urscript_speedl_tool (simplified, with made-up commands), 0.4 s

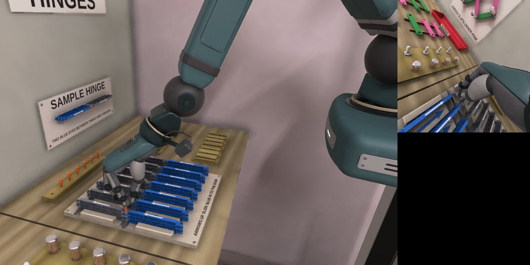R -130 345 432, 0 100 0, -99 0 -16, 0, tips 15 41 125, 24 48 125, 7 51 126. Base. Camera 414, 2 41 91, 100 -4 0

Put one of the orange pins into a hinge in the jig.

speedl(in_tool([0.001, 0.000, 0.016, 0.00, 0.00, 0.00]), a=5)
rq_move(254)
set_thumb([0.000, 0.000, 0.000])
set_index([0.000, 0.000, 0.000])
set_middle([0.000, 0.000, 0.000])
set_base([0.000, 0.000, 0.000])
